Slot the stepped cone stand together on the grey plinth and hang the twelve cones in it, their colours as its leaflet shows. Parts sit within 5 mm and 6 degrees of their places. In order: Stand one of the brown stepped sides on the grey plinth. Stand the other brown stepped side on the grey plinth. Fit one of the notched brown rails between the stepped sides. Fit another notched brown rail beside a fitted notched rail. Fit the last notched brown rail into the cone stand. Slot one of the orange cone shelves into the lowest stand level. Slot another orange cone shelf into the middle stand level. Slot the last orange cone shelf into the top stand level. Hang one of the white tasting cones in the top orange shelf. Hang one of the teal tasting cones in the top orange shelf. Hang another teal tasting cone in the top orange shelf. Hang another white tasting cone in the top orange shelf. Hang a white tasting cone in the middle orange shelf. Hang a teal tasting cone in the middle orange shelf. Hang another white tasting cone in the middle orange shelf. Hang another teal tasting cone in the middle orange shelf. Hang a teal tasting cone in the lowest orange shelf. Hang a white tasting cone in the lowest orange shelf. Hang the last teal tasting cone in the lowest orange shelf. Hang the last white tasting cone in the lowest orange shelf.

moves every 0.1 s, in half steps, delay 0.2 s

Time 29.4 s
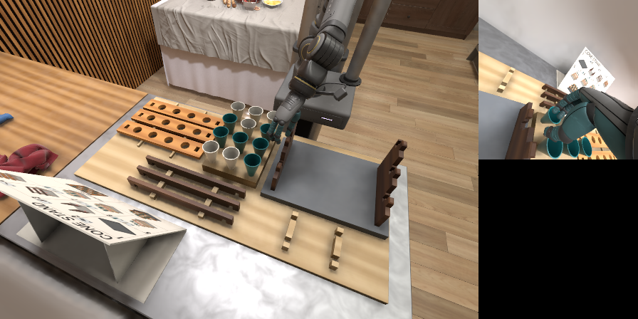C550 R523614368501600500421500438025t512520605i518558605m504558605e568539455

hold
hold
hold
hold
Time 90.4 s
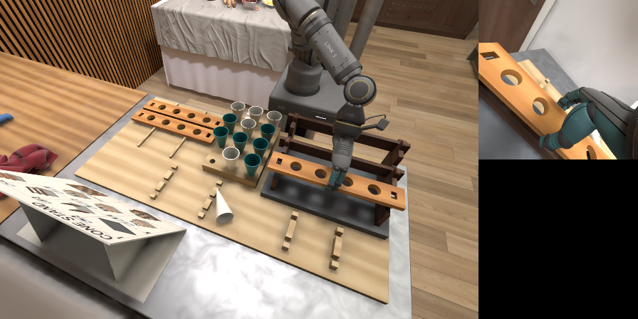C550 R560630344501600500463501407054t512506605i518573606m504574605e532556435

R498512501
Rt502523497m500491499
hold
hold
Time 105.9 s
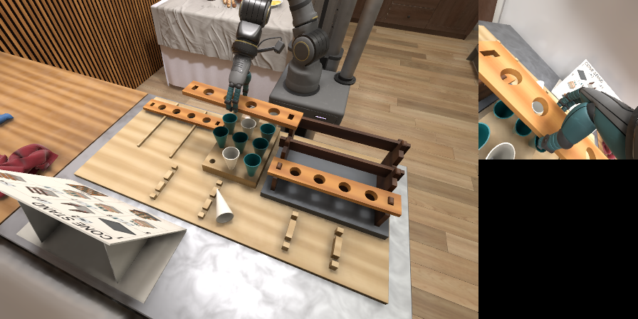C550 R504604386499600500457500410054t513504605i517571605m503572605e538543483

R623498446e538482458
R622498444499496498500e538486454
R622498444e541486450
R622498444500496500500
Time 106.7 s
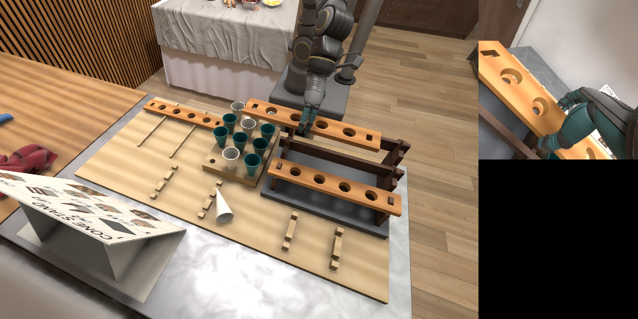C550 R547603366499600501461500408054t513504605i517571605m503571605e556537466

R577570465
R545580479
R518568491
R501540497
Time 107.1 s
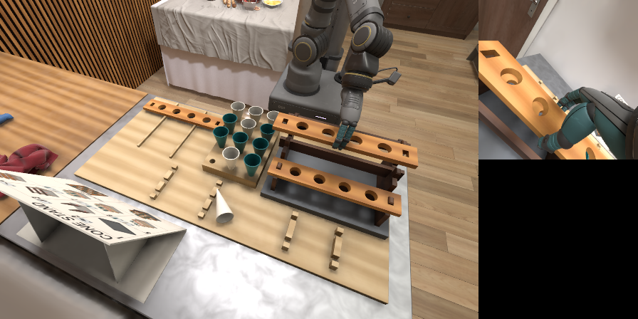C550 R565612359500600501462500407054t513504605i517571605m503571605e568539456

R496518501
hold
R498498501
hold
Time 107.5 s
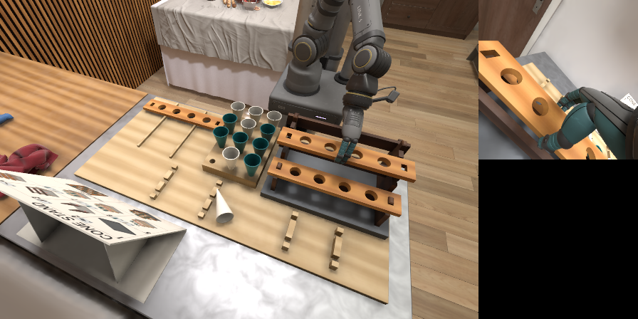C550 R566619358500600500462500407054t513504605i517571605m503571605e570539454

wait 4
R496498501
hold
hold
hold
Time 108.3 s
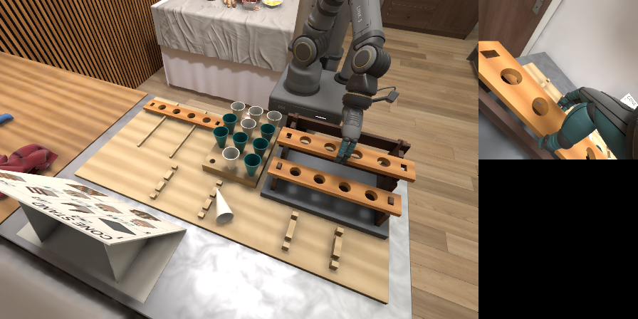C550 R566619358500600500462500407054t513504605i517571605m503571605e570539455

R500502506
R502504512502500499500
R502508512
R501510508
R499512503
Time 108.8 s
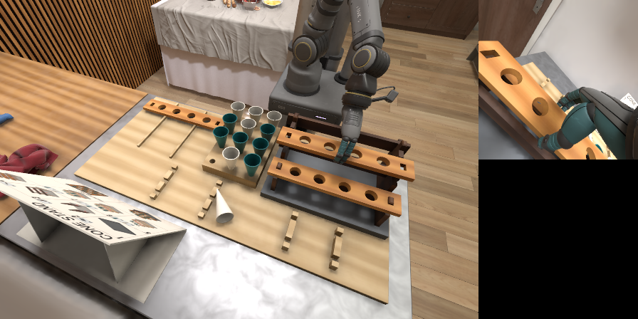C550 R566620359500600501462501407054t513504605i517571605m503571605e569539455

R498512501
R497512499
R498512501
R498508501
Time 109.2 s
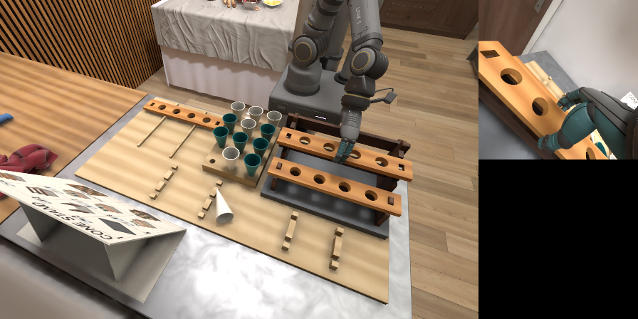C550 R566621360500600501462501407054t513504605i517571605m503571605e570539455

hold
hold
hold
R499506498
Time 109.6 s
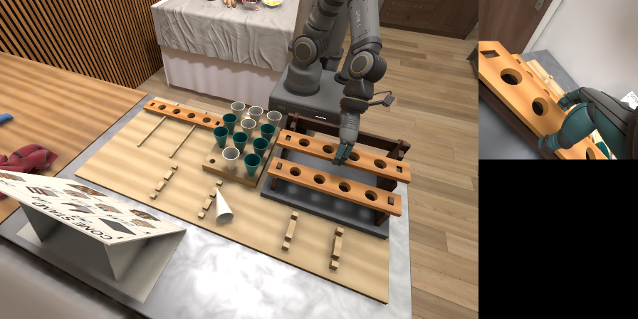C550 R566623360500600501462501407054t513504605i517571605m503571605e570539454

R499516498501500502500
R499520498
R498518501
R498510501
hold
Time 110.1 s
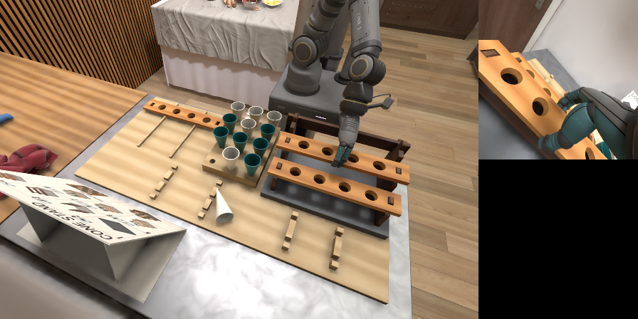C550 R567626360499600501462501407054t513504605i517571605m503571605e572540453

hold
Rt500518499i500489499m500494499
R498500501t500506500i500496500m500498500
R498498501t500499500i500501500m500501500
R498494501t500499500i500501500m500501500
R497472499t500499500i500502500m500502500
R496444500t500498500i500502500m500503500
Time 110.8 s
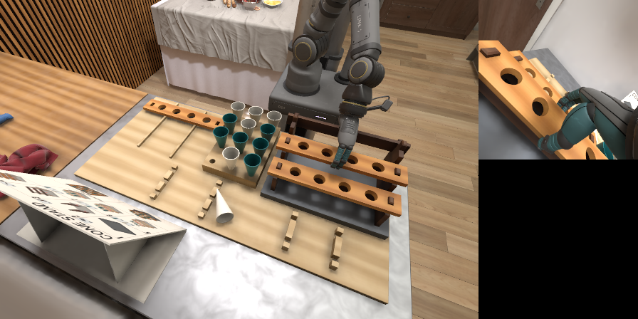C550 R567626360499600501462501407057t513502605i518572605m503572605e572540453

R486410507t500495500i500507500m500507500
R470392518i500507500m500507500
R442400534t500498500
R416426550e405498572
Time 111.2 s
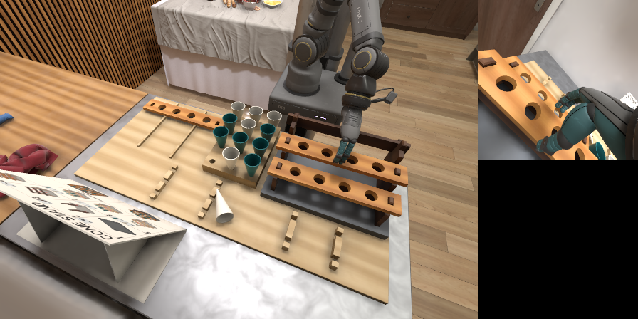C550 R566616360499600501462501407066t512498605i518577605m503577605e565538459

R397468562500500500500
R388502567
R387526568
R387536568
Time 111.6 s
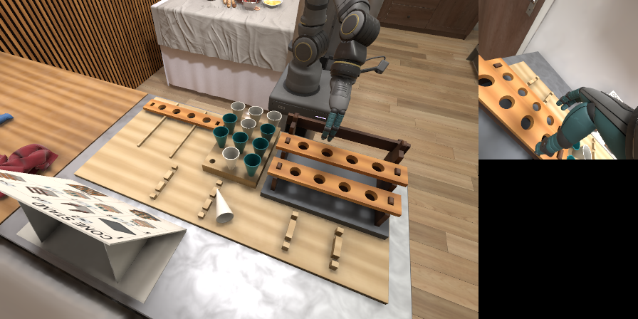C550 R551604369500600501462500407070t512497604i518580605m503581605e549538471

R387540568e449524564
R387542568
R388542567
R388540567
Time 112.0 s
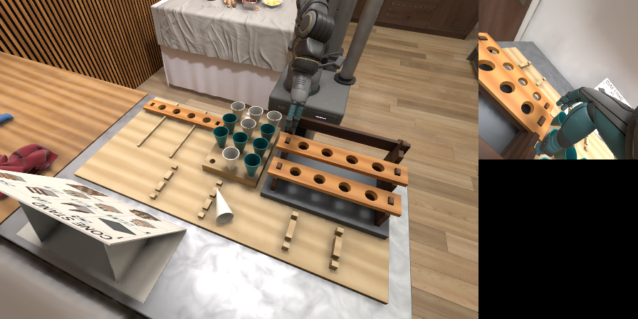C550 R532611381500600501463500407070t512498604i518580605m503581605e540542483

R388540567e465534556
R388540567e463540554
R389542569e462544553
R388540567500502500500
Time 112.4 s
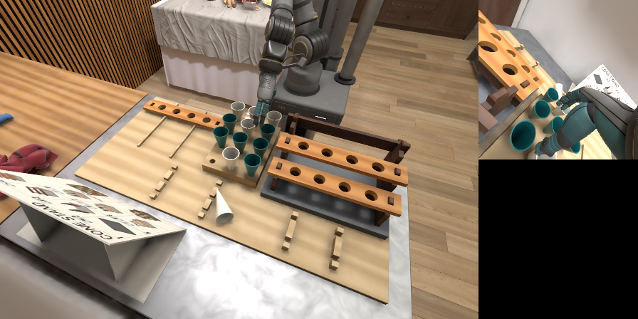C550 R512618394500600501463500407070t512498604i518580605m503581605e534548493

R388540567
R387540568
R387540568
R388540567e462566540
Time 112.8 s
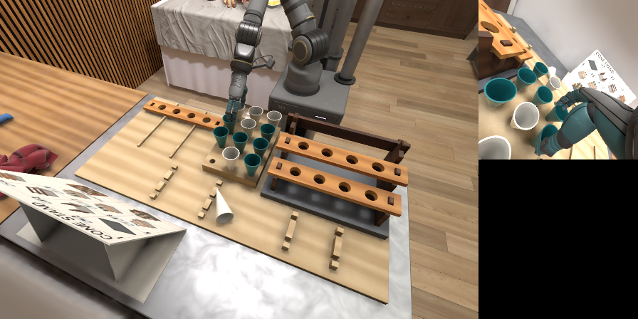C550 R493625406500600500462500407070t512498604i518580605m503581605e528557502

R388540567
R388542567
R388542567
R390540567
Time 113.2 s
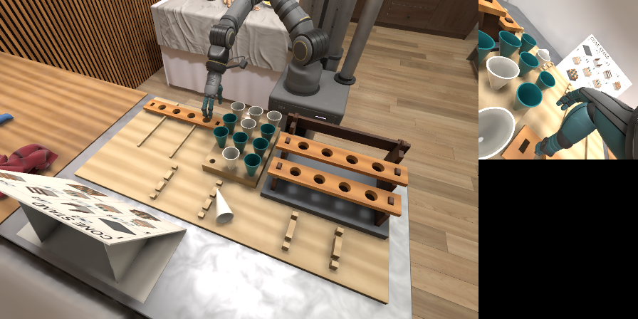C550 R475631417500600500462500407070t512498604i518580605m503581605e522566507

R392540566500500500500
R397540562e468552495
R419542547e475536490
R447540530e482518487
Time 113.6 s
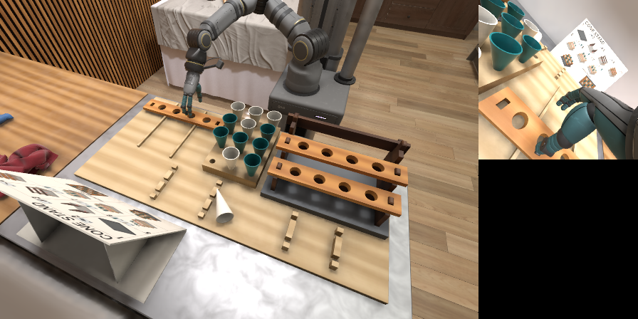C550 R454639430500600500462500407070t512498604i518580605m503581605e515581510

R475526514
R489512506
hold
hold
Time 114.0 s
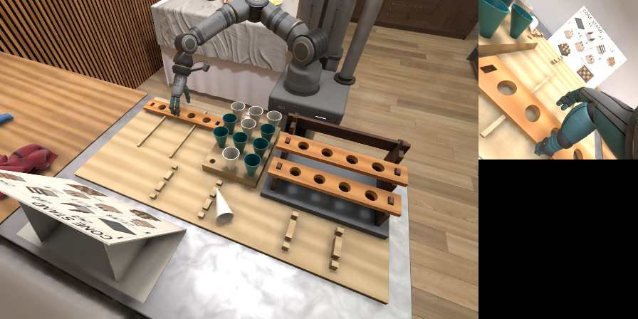C550 R445646436500600500462500407070t512498604i518580605m503581605e512583508

R501500497
hold
hold
R501500497
hold
R501500497
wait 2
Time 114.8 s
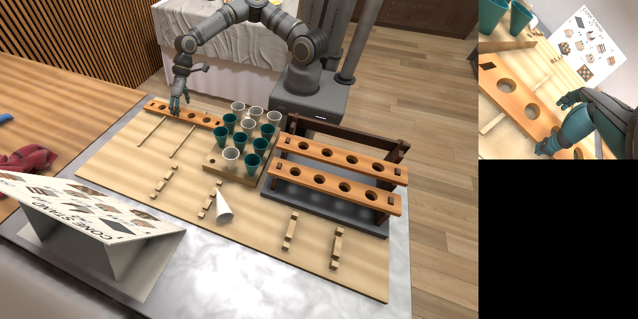C550 R445646436500600500462500407070t512498604i518580605m503581605e512583508

R501516497
R501532497e496500495
R501540497e493500492
R501536497e493502492
R501524497e497504497
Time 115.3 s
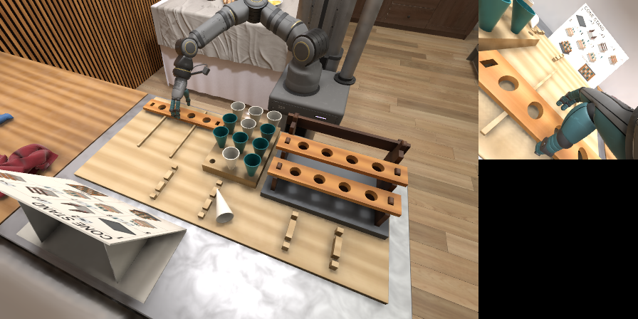C550 R445650436500600500462500407070t512498604i518580605m503581605e512583507

hold
hold
hold
Rt500503500i500497500m500497500
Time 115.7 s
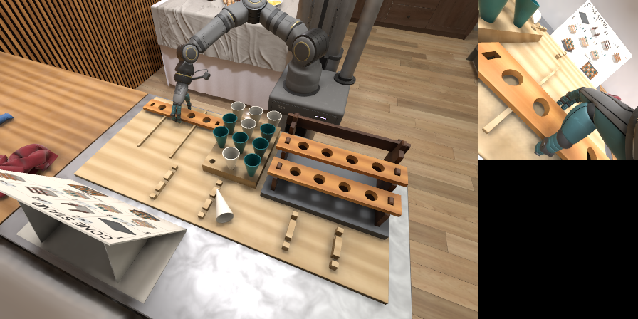C550 R445653436500600500462500407070t512498605i518580605m503581605e511584507

Rt500505500i500495500m500495500
Ri500495500m500495500
Rt500505500i500495500m500495500
Rt500504500i500495500m500495500
Rt500505500i500495500m500495500
Rt501500500i500499500m501500500
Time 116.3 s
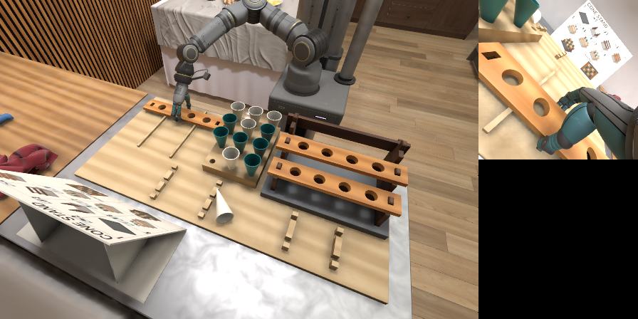C550 R445653436500600500462500407059t513503605i518574605m503575605e511584507

Rt500509500i500495500m500498500
Rt501518499i500490499m500495499
Rt501524498i500486499m500493499
Rm500493499
Rt501524497i499484499m500491499
R499496498
R499474498
R499446498
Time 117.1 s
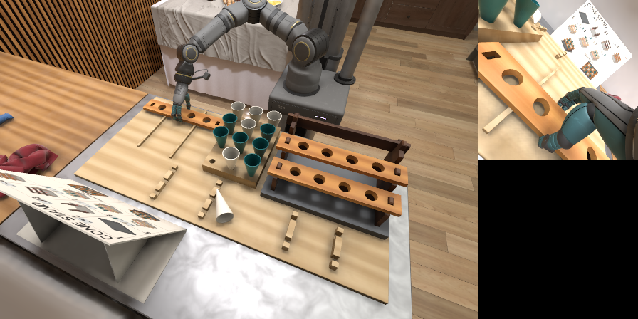C550 R445653436500600500462500407054t513505605i517572605m503573605e511584507

R500414500
R500394500
R501382497
R508380493
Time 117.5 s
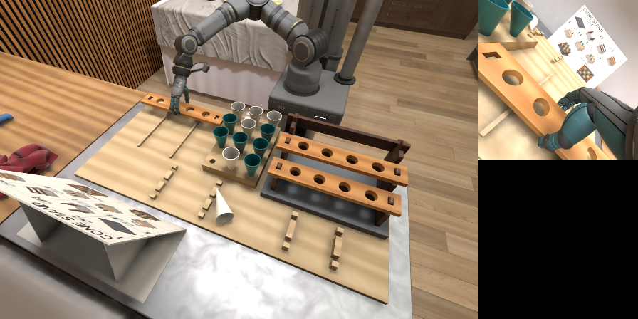C550 R445641436500600500462500407054t513505605i517572605m503573605e514579507

R534390481
R562406471
R590430456
R607450449
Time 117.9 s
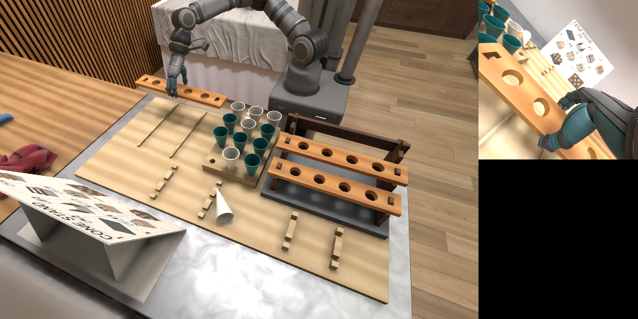C550 R450621433500600500462500407054t513505605i517572605m503573605e519570506

R616464444
R619470443
R618472443
R618472443e554462495
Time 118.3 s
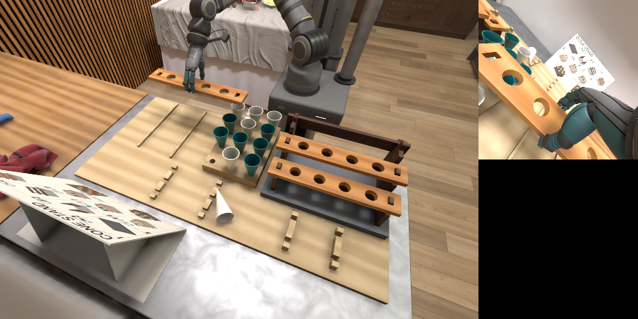C550 R469614424500600500462500408054t513505605i517572605m503573605e529559506

R618470443e549468494
R618468443
R618468443
R618470443
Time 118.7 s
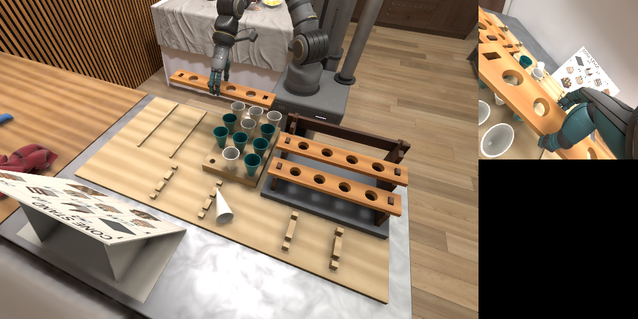C550 R490608414500600500462500408054t513505605i517572605m503573605e539552505

R618470443
R616468444e526482484
R616468444e520482480
R616468444e517482477
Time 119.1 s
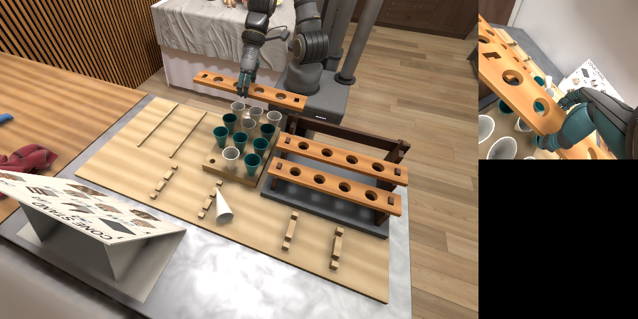C550 R510603404499600500462500408054t513505605i517572605m503573605e546548502

R618468443e519480470
R618468443e518480463
R618468443e516478458
R615468442
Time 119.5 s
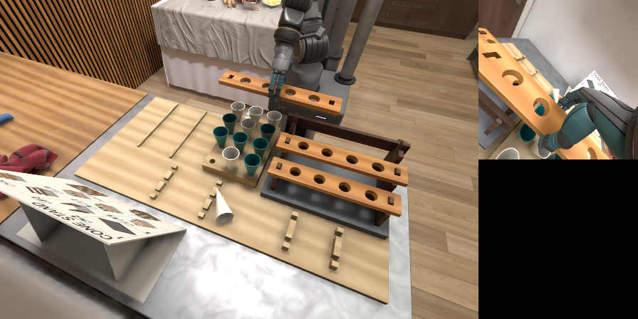C550 R531598394500600500462500408054t513505605i517572605m503573605e550544497

R616468444
R616470444
R618470443
R614478445
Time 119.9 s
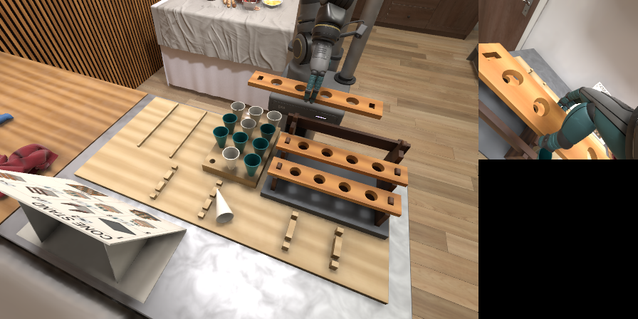C550 R552592384500600500462500408054t513505605i517572605m503573605e553540488

R599510450
R580548462
R547580476
R522590490
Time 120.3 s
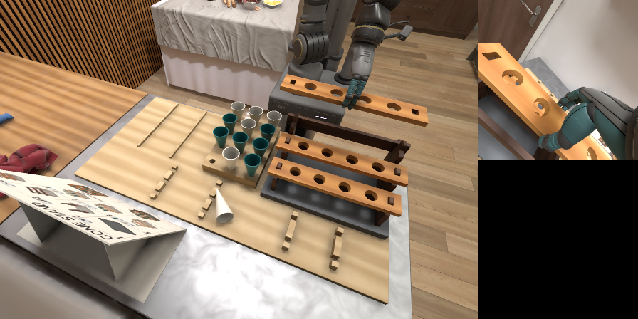C550 R570593375500600500462500408054t513506605i517572605m503573605e558537476

R504582499
R498566501
R496540501
hold
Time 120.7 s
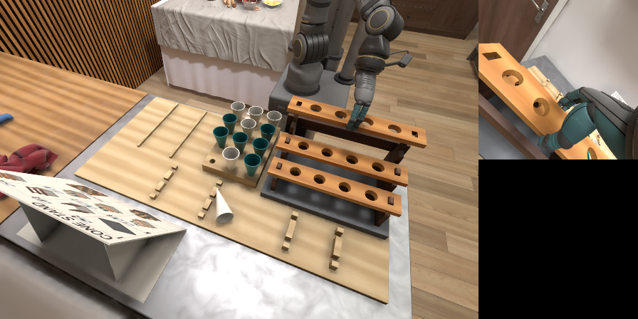C550 R573608374500600500462500407054t513505605i517572605m503573605e560537472

hold
Rt500523497i500484498
R497498499
hold
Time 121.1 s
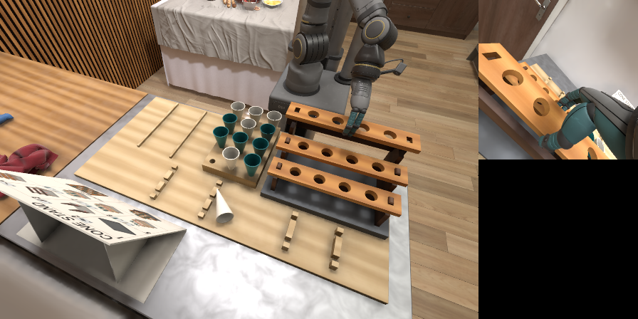C550 R573610374500600500462500407054t513505605i517572605m503573605e561537471

hold
hold
R496498500
hold
hold
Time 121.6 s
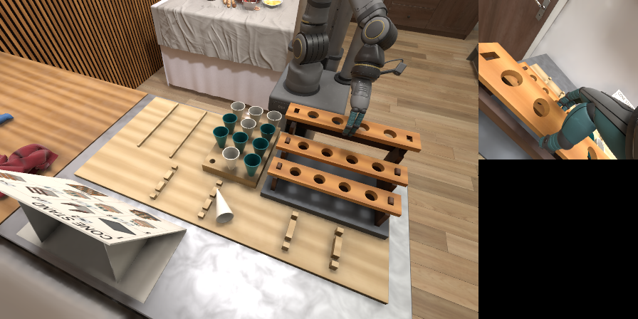C550 R573610374500600500462500407054t512505604i518572605m503572605e561537471

hold
hold
R503500507
R505502513502502499500
R505506513
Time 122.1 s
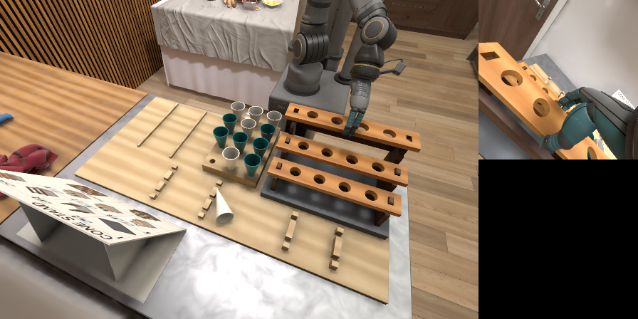C550 R573610374500600500462500408054t512505604i518572605m503572605e561537471

R502510506
R500514500t502524497i500485499
R498514501
R498512501
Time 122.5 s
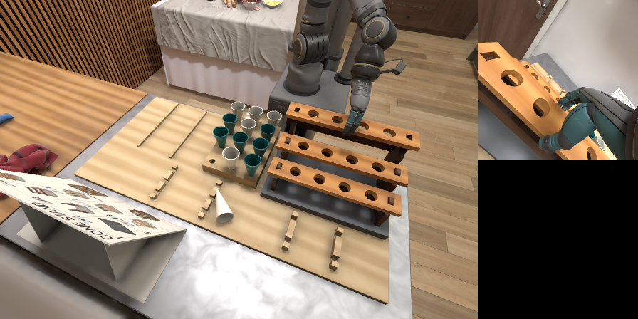C550 R574612376500600501461501408054t512505604i518572605m503572605e561537471

R498512501
hold
hold
hold
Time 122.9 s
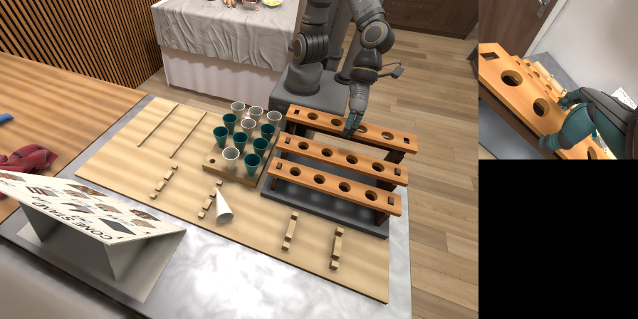C550 R574614376500600501461501408054t512505604i518572605m503573605e561537471

hold
R499508498
R499516498497500499500
R499522498
R497518499
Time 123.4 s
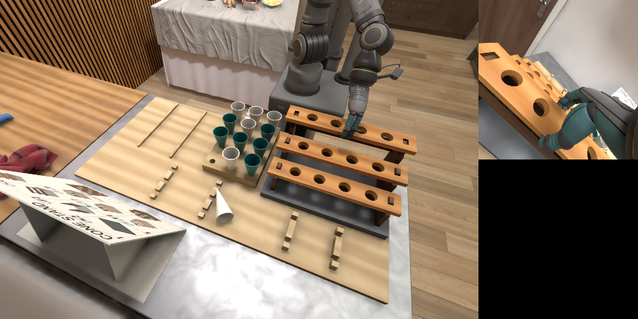C550 R574615376500600501461501408054t512505604i518572605m503573605e561537470

R497510499t503524497
hold
hold
Rt502518498i499488499m500494499
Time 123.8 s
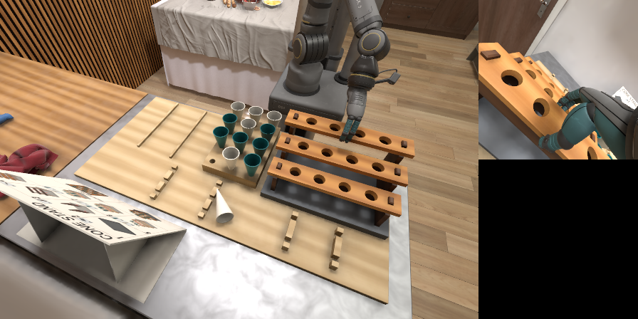C550 R574618376501600500461500408055t512505604i518572605m503573605e562537469

R497500499t501506500i500496500m500498500
Rt500499500i500501500m500501500
R498494501t500499500
R497472499t500499500i500502500m500502500
R492448496500504500500t500498500i500502500m500503500
R468436482501510504500t500497500i500504500m500504500
R438444465500518506500m500503500
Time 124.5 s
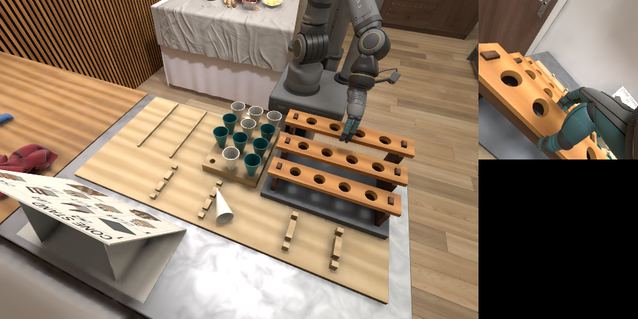C550 R574615376501600500461500408059t512502604i518574605m503574605e561537471

R411478450500526511500t500499500
R397512442498532511500
R391536438499534513500t500501500
R389544437498534511500
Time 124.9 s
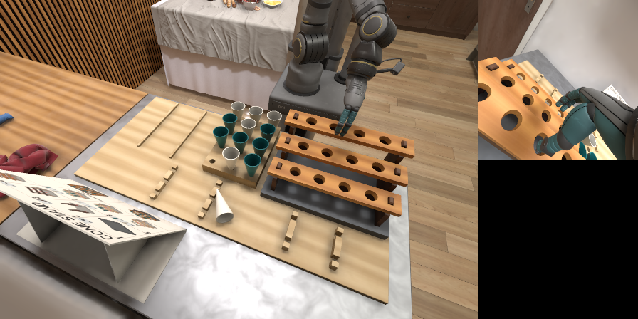C550 R563608370496600500451498413065t512500604i518577605m503578605e562537466

R389546437499534513500
R389548437499534513500
R389546437499534513500e510534402
R389546437496534512500
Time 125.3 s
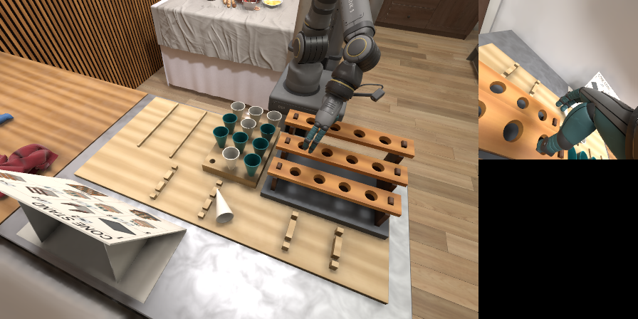C550 R543615359489599501434494425064t512501604i518578605m503578605e563540450

R389546437497534514500
R390546439497534514500
R389546437499534513500
R391546436497534514500
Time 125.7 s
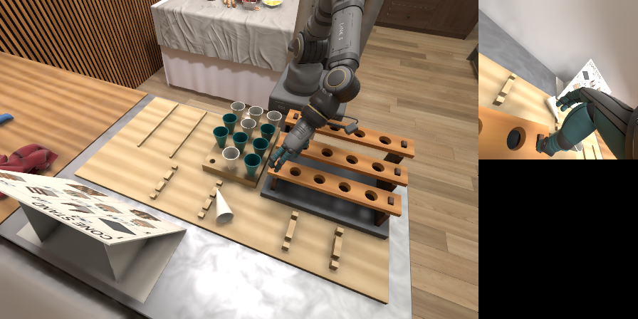C550 R526622350483599503422489438064t512501604i518578605m503578605e564546437

R389546437497534514500
R391548436497534514500
R397556440498532511500
R408564447497528510500
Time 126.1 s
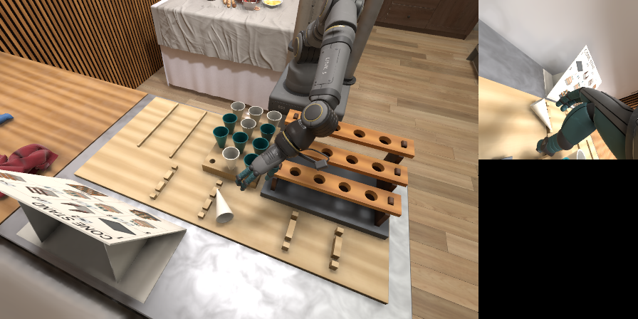C550 R504631338476597508411481458064t512501604i518578605m503578605e559565416

R435566464498518507500
R465560481498510505500
R487540494
hold
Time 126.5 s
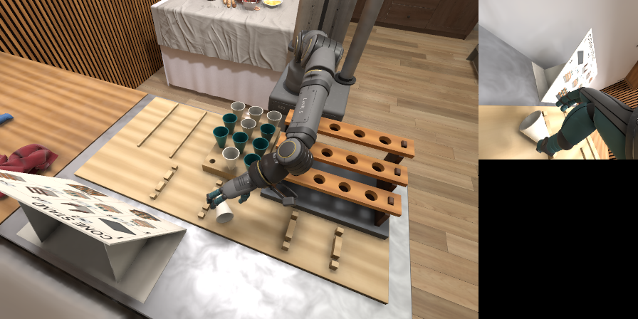C550 R490642330472595511407476473064t512501604i518578605m503578605e550587407

hold
hold
hold
hold
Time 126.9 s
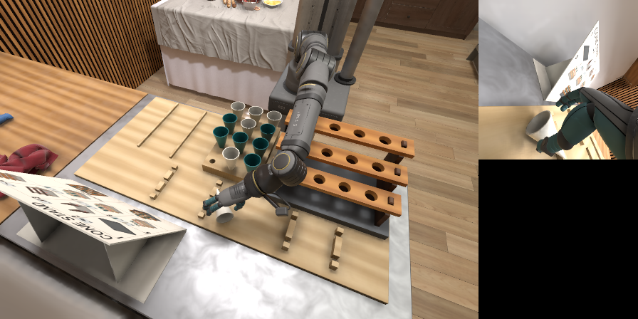C550 R489645329471595511407475474064t512501604i518578605m503578605e550589406

R500498500
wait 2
R501514508
R501528515
R501536515
R501534508
R499524503
